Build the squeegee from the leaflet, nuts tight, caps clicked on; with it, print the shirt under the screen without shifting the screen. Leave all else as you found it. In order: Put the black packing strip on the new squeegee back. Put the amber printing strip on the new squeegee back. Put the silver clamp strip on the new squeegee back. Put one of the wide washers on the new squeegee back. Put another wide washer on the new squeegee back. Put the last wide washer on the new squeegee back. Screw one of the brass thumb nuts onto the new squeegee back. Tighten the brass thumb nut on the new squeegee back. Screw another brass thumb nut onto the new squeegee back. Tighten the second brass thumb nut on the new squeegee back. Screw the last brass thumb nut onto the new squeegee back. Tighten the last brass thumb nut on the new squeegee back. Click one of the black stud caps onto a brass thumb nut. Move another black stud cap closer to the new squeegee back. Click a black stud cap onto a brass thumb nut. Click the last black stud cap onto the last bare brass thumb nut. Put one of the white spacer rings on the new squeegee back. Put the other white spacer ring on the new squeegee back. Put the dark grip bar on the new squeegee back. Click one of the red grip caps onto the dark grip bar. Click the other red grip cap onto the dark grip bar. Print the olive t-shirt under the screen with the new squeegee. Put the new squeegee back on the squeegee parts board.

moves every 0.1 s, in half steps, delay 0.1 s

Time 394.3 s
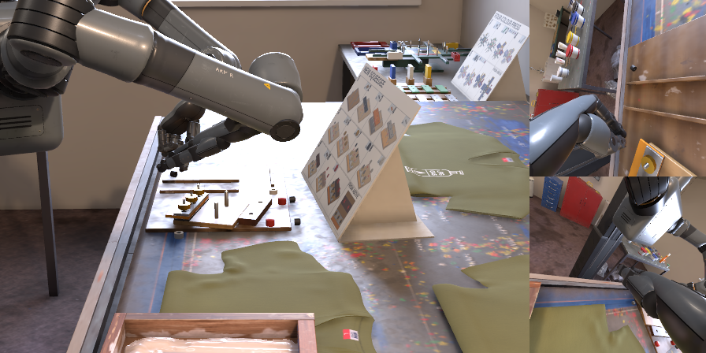C519 R482615581497600503421496561028t558603574i533643596m506653601r478645597e437540524 L459640694499585448582471451000t516461624i524451625m506456574r487460565e416552750

Lt501496499i500502499m500500497r500500498
L496500503500500500500i500501500m500500499r500499499
Lr500499501
Lt501496499m500500502r500500502
hold
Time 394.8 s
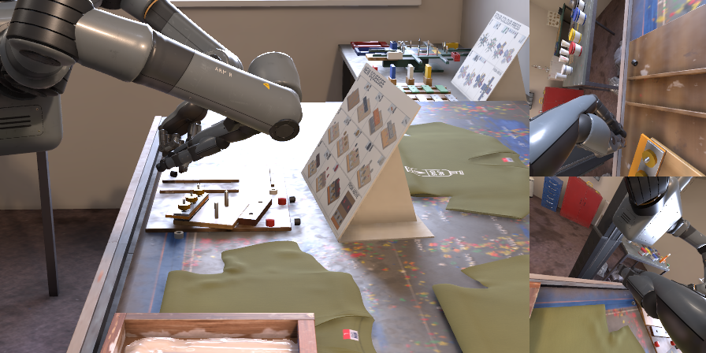C519 R482615581497600504421496561028t558603574i533643596m506653601r478645597e437540524 L458640694499585447582471451000t516461624i524450625m506456572r487459564e416552750

Lt501498499i500499500
Lt501504500i501493501m500500501r500500501
Lt500510500i501487501m500500502r500500501
Lt500511500i501485500r500500501
Lt500508500r500500501
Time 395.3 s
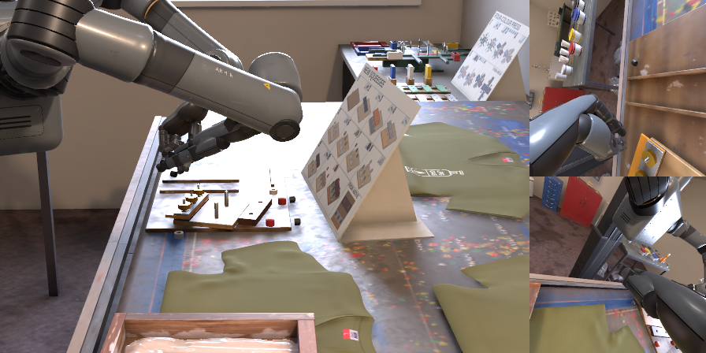C519 R482615581497600504421496561028t558603574i533643596m506653601r478645597e437540524 L458640694499585447582471451003t516468624i525441626m506457575r487460566e416552750

hold
hold
hold
L500498500
L500496500
L500488500
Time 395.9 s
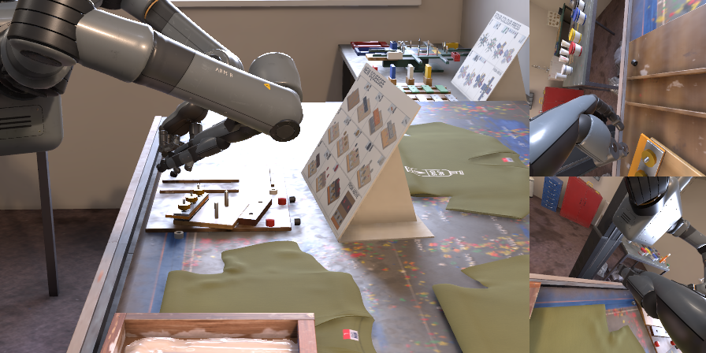C519 R482615581497600504421496561028t558603574i533643596m506653601r478645597e437540524 L458640694499585447582471451010t516472624i525435625m506456575r487460567e416552750

L500478500
L500472500
L498472499
L500476500
L502484501
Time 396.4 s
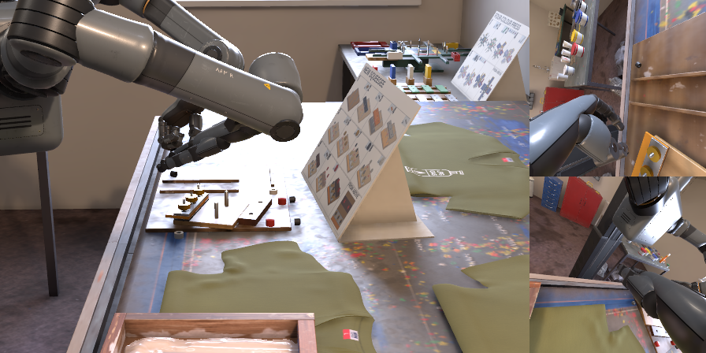C519 R482615581497600504421496561028t558603574i533643596m506653601r478645597e437540524 L458634694499585447582471451010t516472624i525435625m506456575r487460567e414549751

hold
hold
hold
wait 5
L498498504500496500500
L494496511499488502500
